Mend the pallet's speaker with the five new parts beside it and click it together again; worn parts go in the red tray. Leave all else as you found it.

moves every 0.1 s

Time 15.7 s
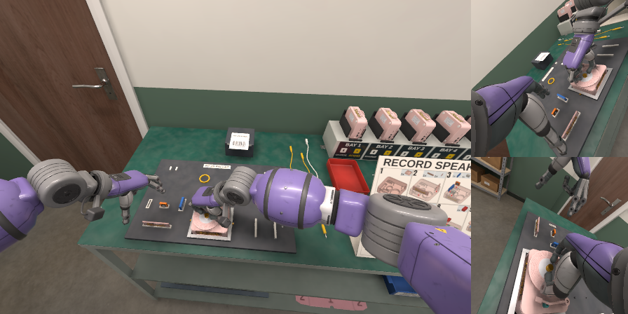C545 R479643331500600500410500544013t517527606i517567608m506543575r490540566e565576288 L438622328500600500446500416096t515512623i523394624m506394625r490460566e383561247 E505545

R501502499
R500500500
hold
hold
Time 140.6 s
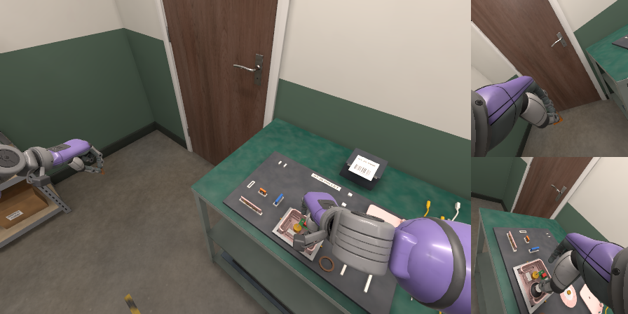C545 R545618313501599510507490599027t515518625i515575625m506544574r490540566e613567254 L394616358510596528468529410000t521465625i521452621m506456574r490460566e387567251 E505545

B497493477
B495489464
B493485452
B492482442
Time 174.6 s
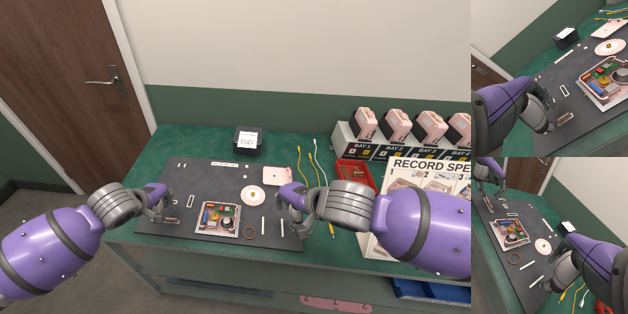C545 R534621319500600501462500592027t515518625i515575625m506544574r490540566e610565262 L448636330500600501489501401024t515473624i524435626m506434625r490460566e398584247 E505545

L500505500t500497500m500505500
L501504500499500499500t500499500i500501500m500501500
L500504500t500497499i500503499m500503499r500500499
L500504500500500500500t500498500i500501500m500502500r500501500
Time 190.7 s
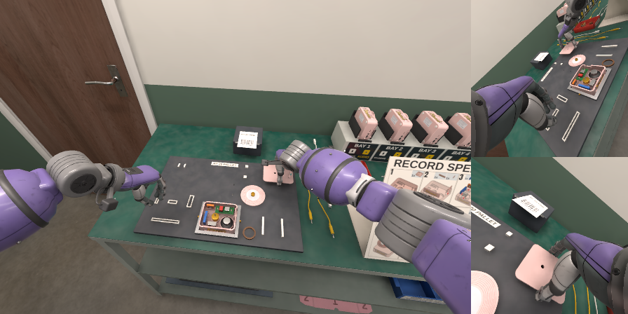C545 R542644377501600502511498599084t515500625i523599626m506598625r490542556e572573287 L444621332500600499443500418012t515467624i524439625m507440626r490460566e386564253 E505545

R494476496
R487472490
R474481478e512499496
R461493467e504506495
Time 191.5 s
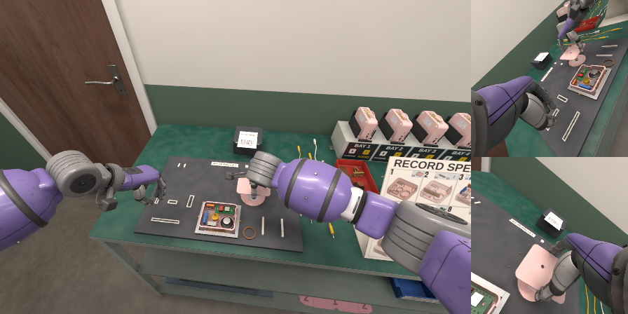C545 R515635354500600503511497599084t515500625i523599626m506598625r490542556e574577284 L444621332500600499443500418012t515467624i524439625m507440626r490460566e386564253 E505545

R453501461e480514497
R453500461e476513497
R455501462e474512497
R458500465e473510497
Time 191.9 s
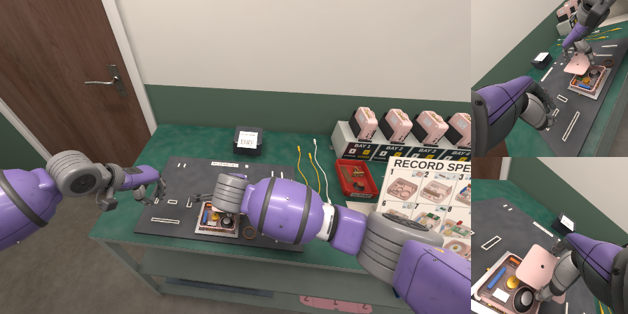C545 R496635338500600503511497599084t515500625i523599626m506598625r490542556e565582283 L444621332500600499443500418012t515467624i524439625m507440626r490460566e386564253 E505545

R468507474
R480512483
R492511492
hold
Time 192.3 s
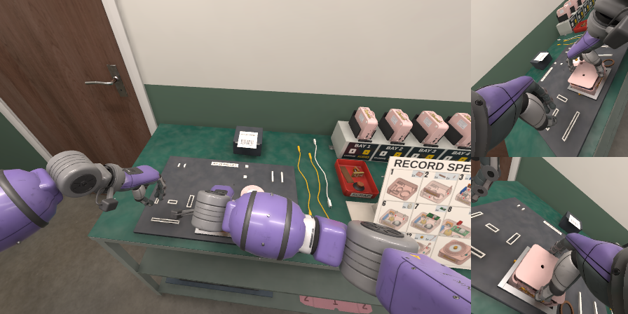C545 R489639332501600502511498599084t515500625i523599626m506598625r490542556e558585281 L444621332500600499443500418012t515467624i524439625m507440626r490460566e386564253 E505545

R500501501
hold
hold
hold
R500502498500500501500
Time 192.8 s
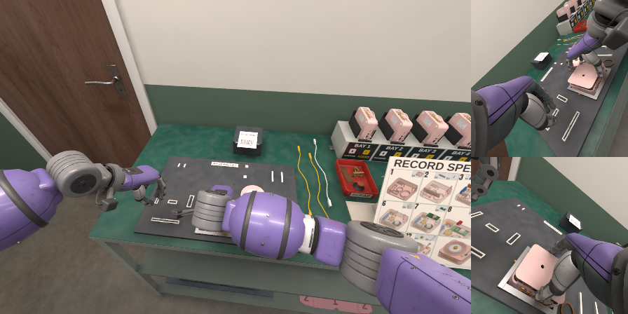C545 R489639332500600502511498599084t515500625i523599626m506598625r490542556e557585281 L444621332500600499443500418012t515467624i524439625m507440626r490460566e386564253 E505545

R500504497
R500504498
R500503500
R500503500
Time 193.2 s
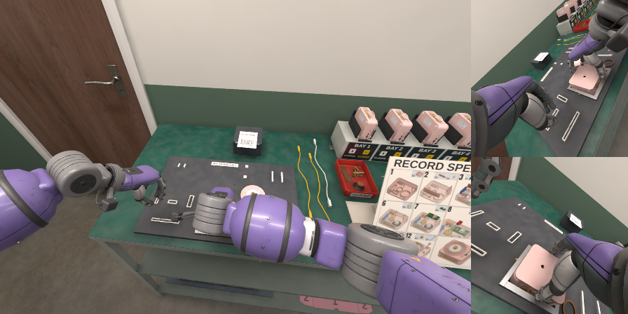C545 R489640331500600502511498599084t515500625i523599626m506598625r490542556e558586280 L444621332500600499443500418012t515467624i524439625m507440626r490460566e386564253 E505545

R500504500
R500503500
R500502500
hold
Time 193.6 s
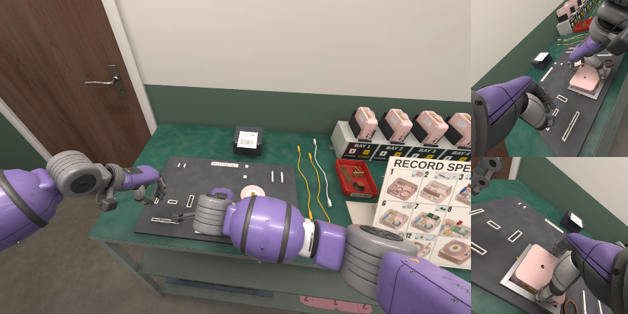C545 R489642331500600502511498599084t515500625i523599626m506598625r490542556e557587280 L444621332500600499443500418012t515467624i524439625m507440626r490460566e386564253 E505545

R500501500
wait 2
Rt501539496i500483502m499477498r500501500
Rt504558487i499471502m499466495
Rt504561484i499469502m499464494
R500501500t504562484i499468502
R500503500t504562483
R500504500
R500505500
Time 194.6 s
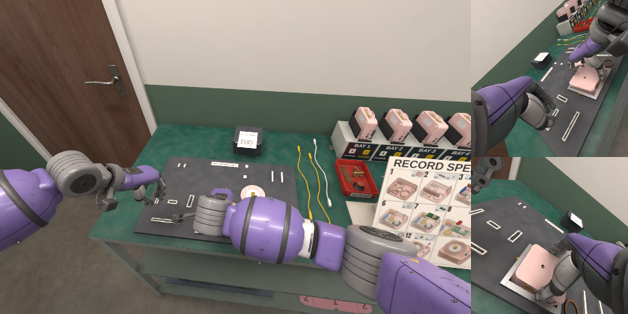C545 R489642332499600503511498599083t515501625i524599626m506598625r490543556e557587280 L444621332500600499443500418012t515467624i524439625m507440626r490460566e386564253 E505545

R500507500
R500508500
R501509500
R501510499
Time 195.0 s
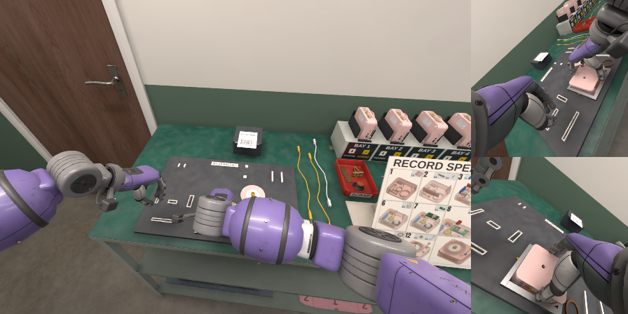C545 R488642332499600503511497599083t514501625i524598627m506598625r490543556e557587280 L444621332500600499443500418012t515467624i524439625m507440626r490460566e386564254 E505545

R501511499
R501512499t506564482i498468501m500466494
hold
hold
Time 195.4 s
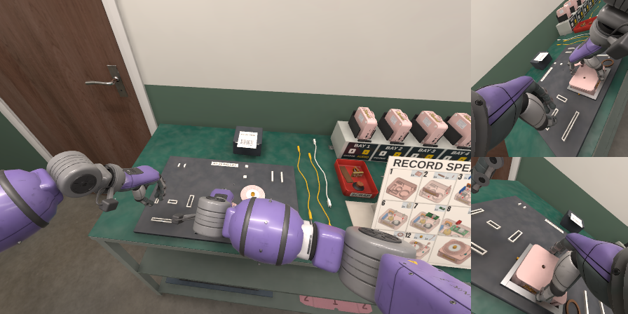C545 R488643332499600504511496599082t513500624i523598627m506597625r490543556e557587280 L444622332500600499443499418012t515467624i524439625m507440626r490460566e386564254 E505545

L500500502
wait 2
R501511499
Rt506562485i499471502m500468496
R501508499t502531499i499486502m500484500
R501502499t500500501i499500500m500500501
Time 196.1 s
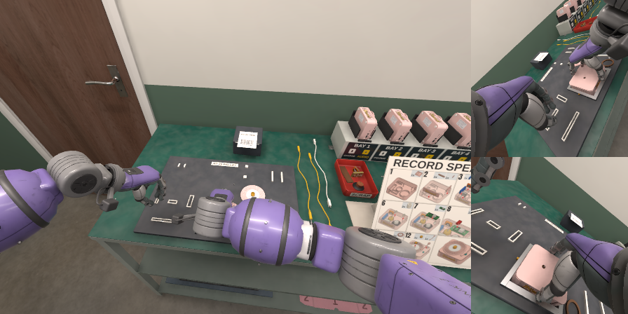C545 R488643332499600504511496599083t513500624i523598626m506598625r490543556e557587280 L444622332500600499443499418012t515467624i524439625m507440626r490460566e386565254 E505545

R501500499t500499500i500501500m500501500
R501500499t500499500i500501500m500501500
Rt500499500i500501500m500501500
Rt499498500i500501500m500502500
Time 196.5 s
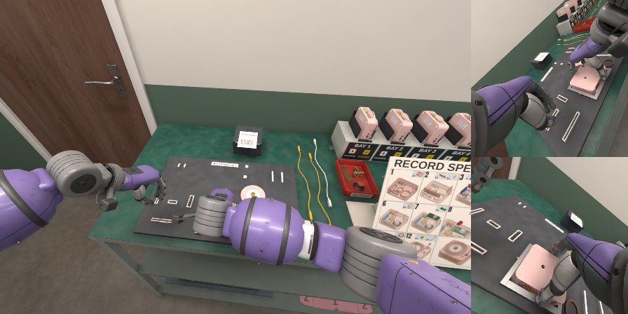C545 R489642331500600503511498599089t514497624i523601626m506600625r490543556e557587279 L444621332500600499443500418012t515467624i524439625m507440626r490460566e386564253 E505545

R500499500t500493499i500503499m500505500r500498504
R500496500t501494499i501504499r500497506
R501485501500499500500m500502500r500498507e505493506
R503473503500498500500r500499505e509488510
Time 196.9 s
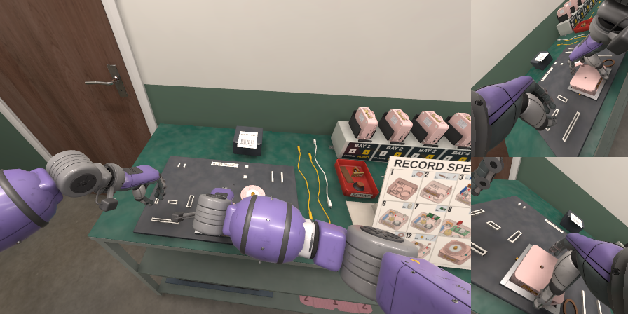C545 R489641331500600502511498599096t514491624i524605625m506605625r490541561e558586280 L444621332500600499443500418012t515467624i524439625m507440626r490460566e386564253 E505545

R510473509500489500500t501499500m500499500r500500504
R517485515499477500500i500499500
R525496520499469499500
R528500523499465500500
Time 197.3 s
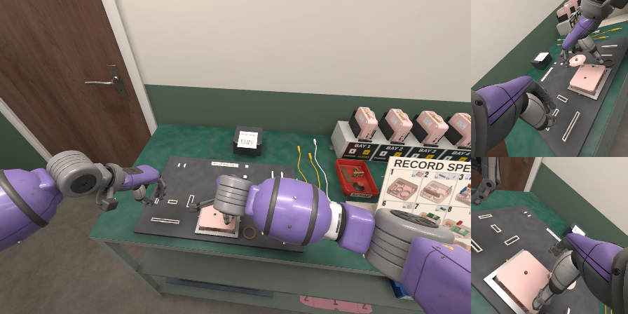C545 R495632337500600502484498599096t515490624i524600626m506604625r490540566e570579284 L444621332500600499443500418012t515467624i524439625m507440626r490460566e386564253 E505545

R528501524499465500500
R528501525499465500500e530469508
R527501523499467500500e521468510
R526501522499469501500
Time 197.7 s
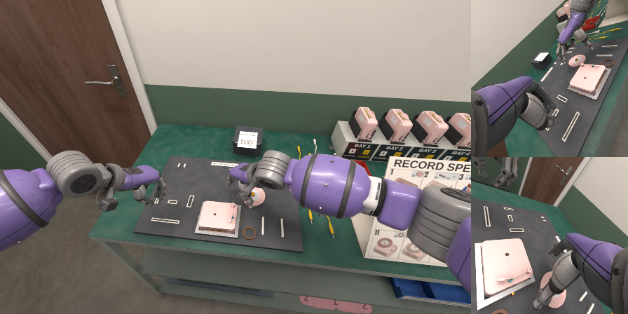C545 R506633346500600500439500579096t515490624i523599626m506604625r490540566e582568287 L444621332500600499443500418012t515467624i524439625m507440626r490460566e386564253 E505545

R524501521499471501500
R523501521500473500500
R520500518500475500500
R512500510500484501500
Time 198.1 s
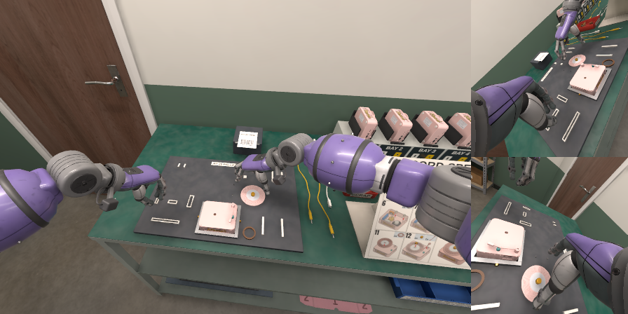C545 R515633355500600500414500552096t515490624i523599626m506604625r490540566e582562290 L444621332500600499443500418012t515467624i524439625m507440626r490460566e386564253 E505545

R504500503500493501500
hold
hold
hold
hold
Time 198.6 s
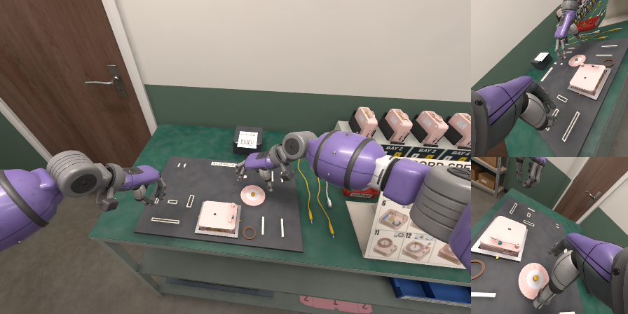C545 R516633356499600500411500546096t515490624i523599626m506604625r490540566e581562290 L444621332500600499443500418012t515467624i524439625m507440626r490460566e386564253 E505545

hold
R500501500
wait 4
Ri499505498m500491500
Rt500499500i496506498m499471494
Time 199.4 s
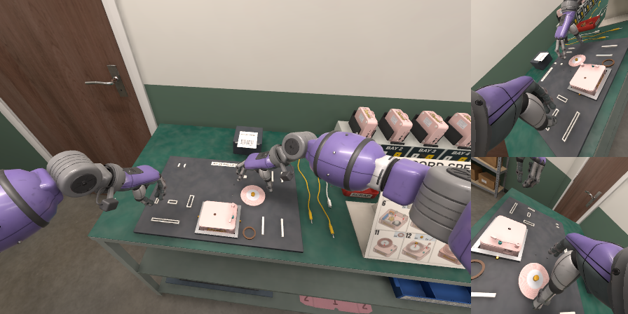C545 R516633356499600500411500546096t515490624i523599626m506601625r490540566e581562290 L444621332500600499443500418012t515467624i524439625m507440626r490460566e386564253 E505545

Rt500498500i493506498m499450473
Ri493505498m500453459
Ri496502499m502474460
Rt500499500
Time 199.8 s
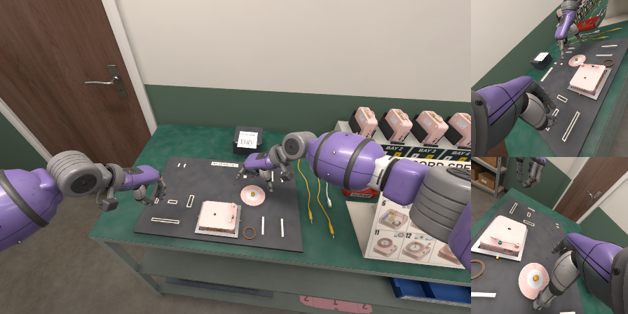C545 R516633356499600500411500546072t515488623i515605624m506545584r490540566e581562290 L444621332500600499443500418012t515467624i524439625m507440626r490460566e386564253 E505545

hold
Rm500499497
Rt500508501i500497501
R500502500t500512501i500492501
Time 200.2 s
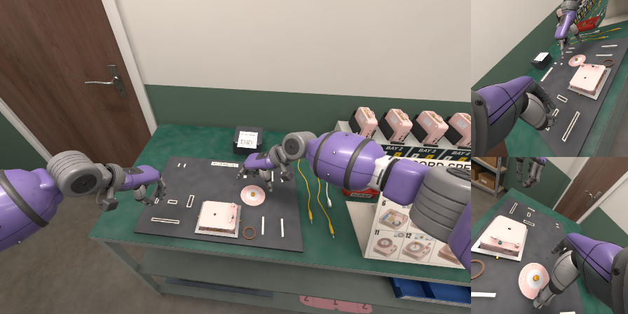C545 R516633356499600500411500546066t515493624i515603625m506543575r490540566e581562290 L444621332500600499443500418012t515467624i524439625m507440626r490460566e386564253 E505545

R500504500t500512501i500489501
R500505500t500510498i500488498
R500505500t500510492i499487490
R500505500t501513483i501486483
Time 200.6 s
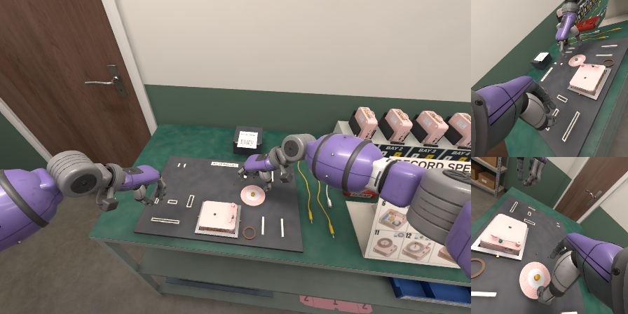C545 R516635356499600500411500546040t515508619i515584619m506543575r490540566e580563290 L444621332500600499443500418012t515467624i524439625m507440626r490460566e386564253 E505545

R500506500t501510485i501489486
R500506500t500509491i501490493
R500506500t500510497i501490499
R500507500t501510499i501495500
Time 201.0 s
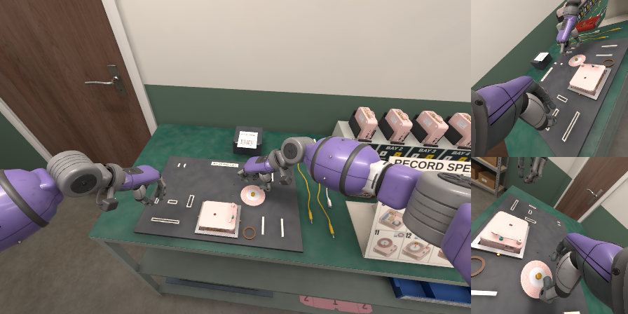C545 R517637356499600500411500546020t516522607i517570608m506543575r490540566e579565290 L444621332500600499443500418012t515467624i524439625m507440626r490460566e386564253 E505545

R500507500t501508499i501495499
R500507500t500500499i501495498m500500499
R499506500t500509496i502486493m500500497r500500498
R500507500t500498500i500499500m500501500r500500501
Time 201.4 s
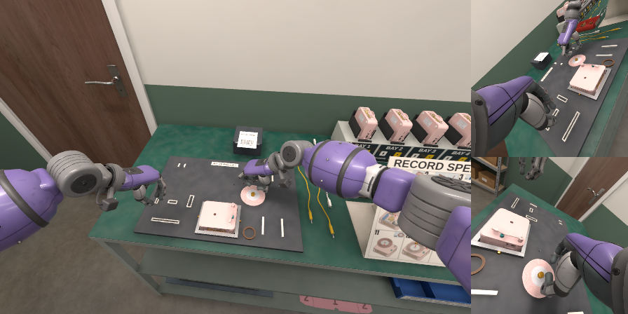C545 R516640355499600500411500546007t517530605i519560604m506543572r490540565e578566289 L444621332500600499443500418012t515467624i524439625m507440626r490460566e386564253 E505545

R500506501t501500501i500501502m500500501r500500501
R500506500i499506504r500500501
R500505500i499503501
R500506500500500499500
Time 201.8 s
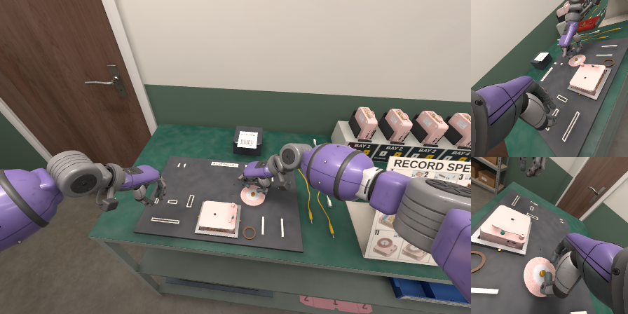C545 R517643356499600500411500546012t518528606i517566608m506543574r490540566e576568289 L444622332500600499443500418012t515467624i524439625m507440626r490460566e386564253 E505545

R500505501
R499505500
R500505500
R500505500
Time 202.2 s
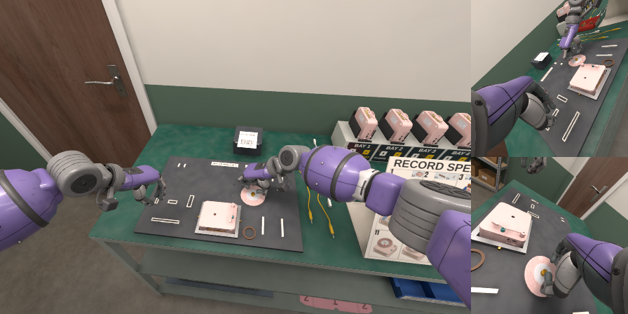C545 R516645356500600500411500546013t518528606i517566608m506543574r490540566e575569289 L444622332500600499443500418012t515467624i524439625m507440626r490460566e386564253 E505545

R501504500
R500504500
R500504500
hold
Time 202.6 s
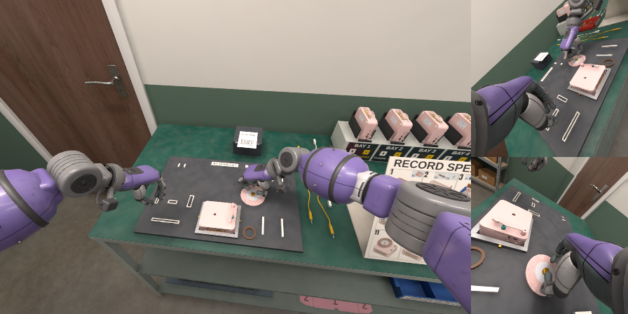C545 R516646356500600500411500546013t518528606i517566608m506543574r490540566e574570289 L444622332500600499443500418012t515467624i524439625m507440626r490460566e386564253 E505545

R500502500
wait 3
R500500500
hold
R500503500501500500500
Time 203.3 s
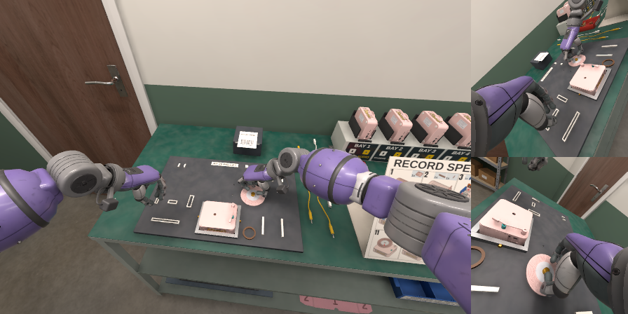C545 R516647356500600500411500546013t518528606i517566608m506543574r490540566e574570289 L444622332500600499443500418012t515467624i524439625m507440626r490460566e386564253 E505545

R500507500
R500509500
R500509500
R501507500
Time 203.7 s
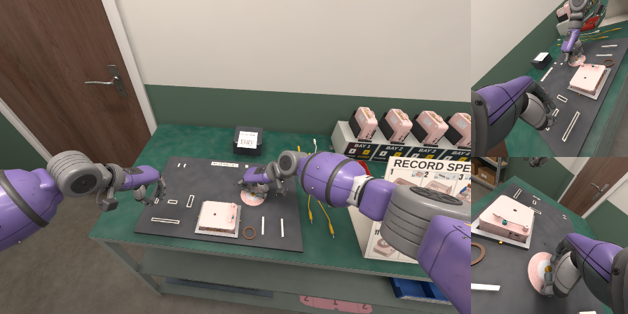C545 R516650356500600500411500546013t518528606i517566608m506543574r490540566e572572288 L444622332500600499443500418012t515467624i524439625m507440626r490460566e386564253 E505545

hold
hold
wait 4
R500500501
hold
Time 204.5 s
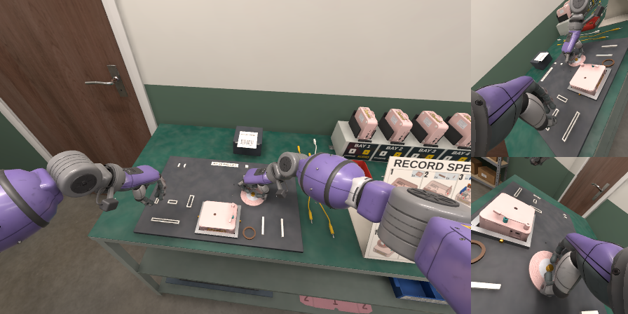C545 R517651356500600501411500546013t518528606i517566608m506543574r490540566e572572288 L444622332500600499443500418012t515467624i524439625m507440626r490460566e386564253 E505545

hold
hold
Rt500505500i501495500
hold
Ri501495500
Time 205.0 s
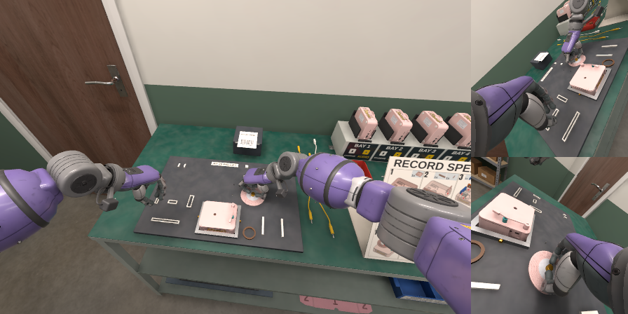C545 R517651356500600501411500546007t518531606i518563608m506543574r490540566e571572288 L444622332500600499443500418012t515467624i524439625m507440626r490460566e386564253 E505545

Rt500502500i500495500
Ri500495500
Rt500502500i500495500
Rt500500499i500498499
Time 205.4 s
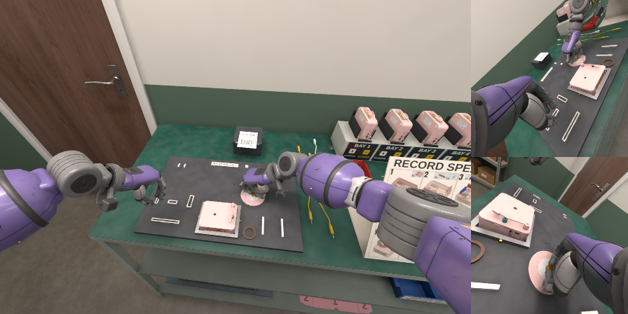C545 R517651356500600501411500546003t517533607i518558609m506543574r490540566e571572288 L444622332500600499443500418012t515467624i524439625m507440626r490460566e386564253 E505545

Rt501505497i501495497m500500498r500500497
R500500500t501509495i502491494m500500497
Rm500500497r500500497
R500498500t501510496i502490495m500500497r500500497
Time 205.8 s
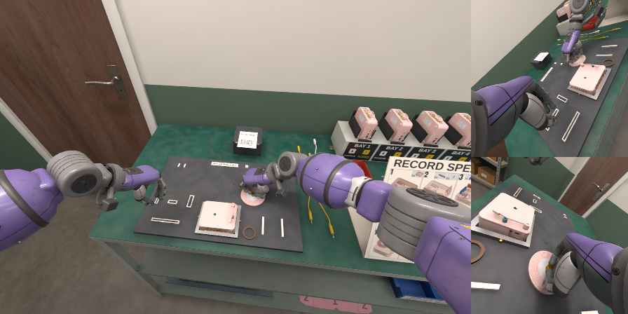C545 R517651356500600500411500546002t518534605i519558607m506543571r490540563e571572288 L444622332500600499443500418012t515467624i524439625m507440626r490460566e386564253 E505545

R500496500m500500497r500500497
R500485500i502489495m500500497r500500497e511489503
R500471500t501510495m500500497r500500497e518481505
R491464493
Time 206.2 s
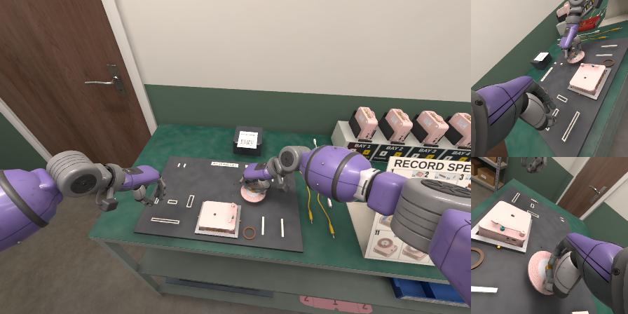C545 R516643356500600501411500546002t518534606i519557608m506543567r490540559e575568289 L444621332500600499443500418012t515467624i524439625m507440626r490460566e386564253 E505545

R475466481i501490494m500500497r500501498
R458477470
R449489463500500500500
R447498462m500501498r500501499
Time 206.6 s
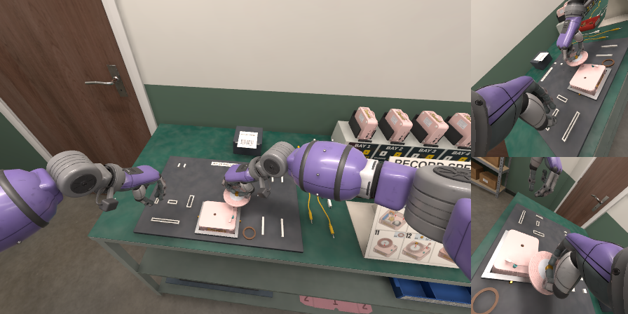C545 R499635343501600501411500546002t518534606i518557608m506543564r490541557e578563291 L444621332500600499443499418012t515467624i524439625m507440626r490460566e386564253 E505545

R450499464
R464505473
R476513482m500501500r500501499
R489514492
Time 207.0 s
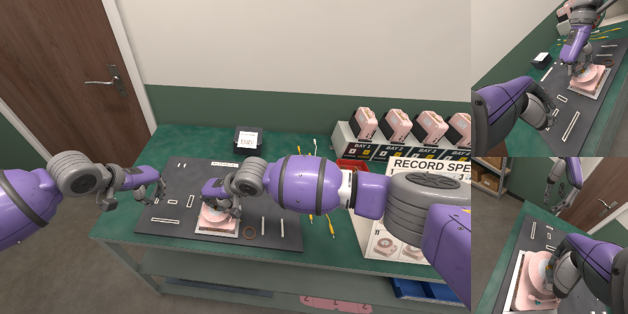C545 R487637334501600501411500546002t518534606i518557608m506544563r490543556e572567292 L444621332500600499443500418012t515467624i524439625m507440626r490460566e386564253 E505545

R496508497500500501500
hold
hold
hold
R500501500
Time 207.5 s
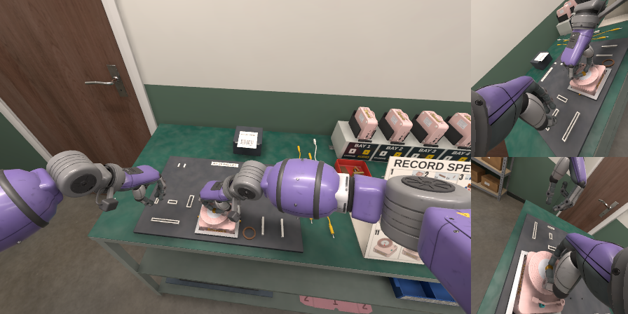C545 R485639333500600501411499546003t518534606i518557608m506545563r490543556e571568291 L444621332500600499443500418012t515467624i524439625m507440626r490460566e386564253 E505545

R500503501
R500504501
R500504500
hold
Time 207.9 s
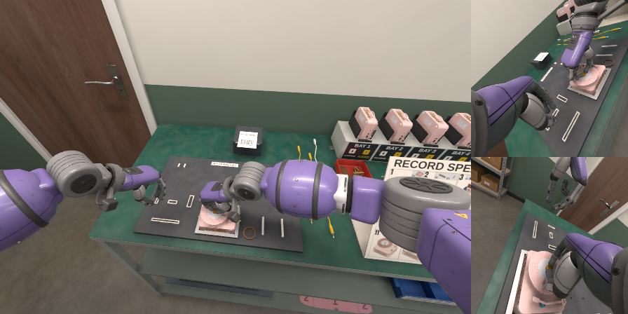C545 R485640333500600501411499546003t518534606i518557608m506545563r490543556e570569291 L444621332500600499443500418012t515467624i524439625m507440626r490460566e386564253 E505545

R500502500
R500502500
R500503500
R500502500
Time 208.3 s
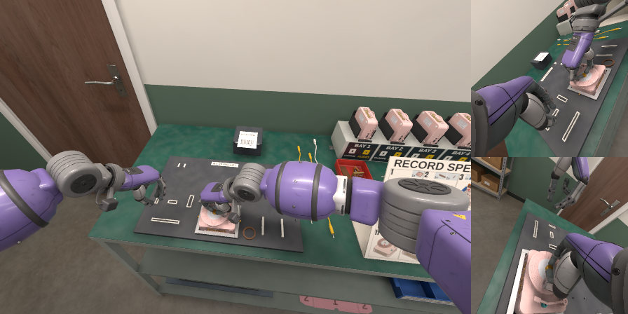C545 R485641333500600501411499546003t518534606i518557608m506545563r490543556e570569291 L444621332500600499443500418012t515467624i524439625m507440626r490460566e386564253 E505545

R500502500
hold
hold
hold
R500503500e500498501
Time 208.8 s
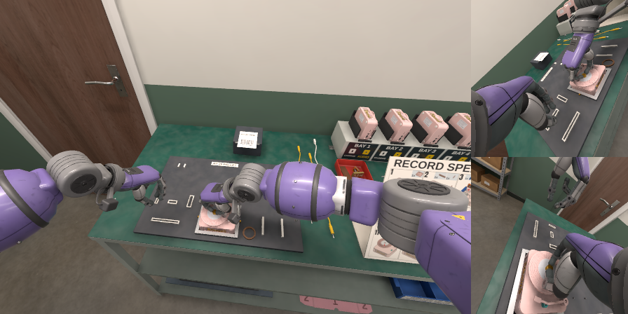C545 R485641333500600501411499546003t518534606i518557608m506545563r490543556e570569291 L444621332500600499443499418012t515467624i524439625m507440626r490460566e386564253 E505545

R500504500
R500505500
R500506500
R501507500
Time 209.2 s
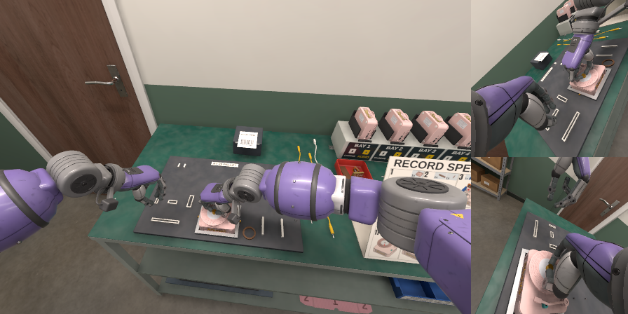C545 R485642334499600501411499546003t518534606i518557608m506545563r490543556e570569291 L444621332500600499443500418012t515467624i524439625m507440626r490460566e386564253 E505545

R501508499
R501509499
R501510499
R501511499
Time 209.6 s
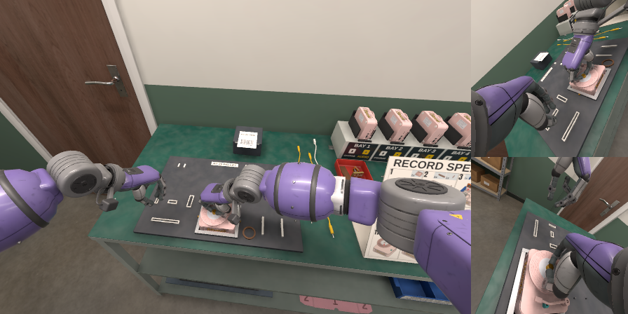C545 R485643334499600501411498546003t518534605i518558607m506545563r490543556e569569291 L444621332500600499443500418012t515467624i524439625m507440626r490460566e386564253 E505545

R501512499
R501513499
R501514499
R499501501500500500500
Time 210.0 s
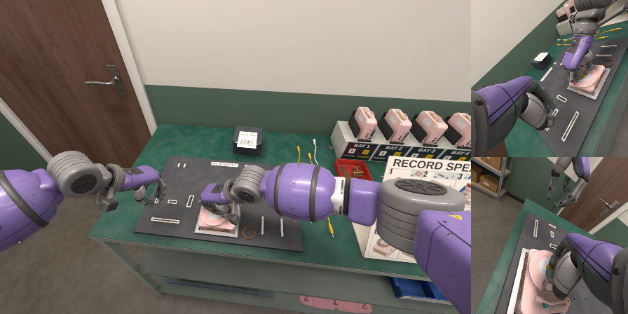C545 R485643334498600502411498546003t518534605i519558606m506545563r490543556e569570291 L444622332500600499443499418012t515467624i524439625m507440626r490460566e386565254 E505545

R500501500 L499501502
R500501501500500499500
L500499500
hold
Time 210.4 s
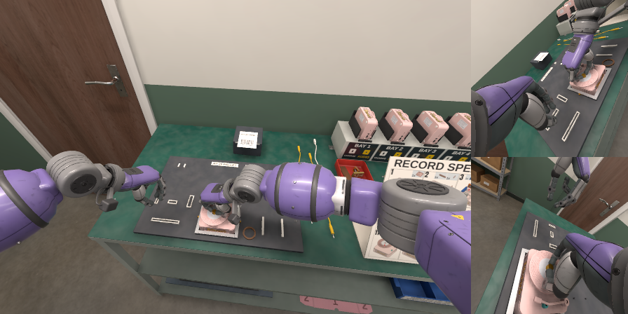C545 R485642334499600502411498546003t518534606i518558607m506545563r490543556e570569291 L444621332500600499443500418012t515467624i524439625m507440626r490460566e386564253 E505545

hold
hold
R501502498t500505498i501495498
Rt500499500i500499500
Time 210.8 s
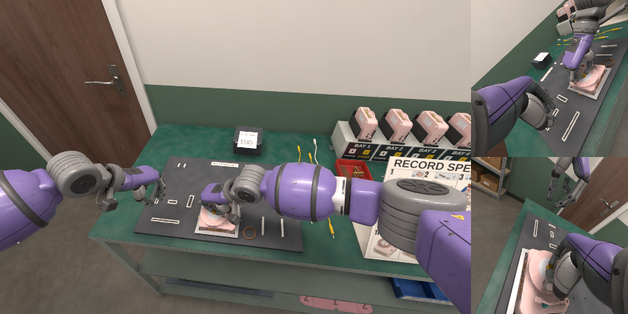C545 R485642333499600502411498546003t518534606i518558608m506545563r490543556e570569291 L444621332500600499443500418012t515467624i524439625m507440626r490460566e386564253 E505545

Ri500501500
Rt500498500i500502500
Rt500498500i500502500
Rt500496500i499503500
